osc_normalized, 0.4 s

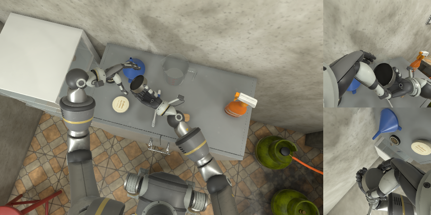R 593 222 236, 26 61 75, 30 68 -67, 63, tips 13 2 105, 18 77 105, 3 79 105, -11 75 102, -23 75 91. L 591 250 265, -11 -75 -65, -99 14 0, 81, tips 13 15 101, 18 -94 102, 3 -94 102, -11 -94 100, -23 -92 83. Camera 331 70 1064, 23 6 -97, 25 -97 0

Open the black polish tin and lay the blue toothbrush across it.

[0.000, 0.000, 0.000, 0.000, 0.000, 0.000, -0.21, 0.000, 0.000, 0.000, 0.000, 0.000, 0.000, 0.000, 0.000, 0.000, 0.000, 0.000, 0.000, 0.000, 0.000, 0.000, -0.019, -0.106, -0.106, -0.009, -0.002, 0.000, -1.00, 0.000, 0.000, 0.000, 0.000, 0.000, 0.000, 0.000, 0.000, 0.000, 0.000, 0.000, 0.000, 0.000, 0.000, 0.000]
